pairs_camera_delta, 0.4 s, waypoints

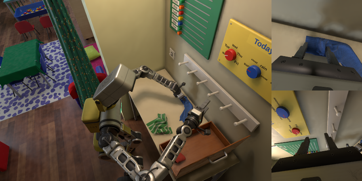R 383 79 908, 70 -59 40, 17 68 71, 51. L 429 61 1554, 53 42 74, 36 67 -64, 60. Base. Camera 1284, -12 -65 -75

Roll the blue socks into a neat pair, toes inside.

R: position x=+0 y=+0 z=+0 | L: position x=-1 y=+2 z=+7 | base forward=+0 left=+0 turn_left=+0.0
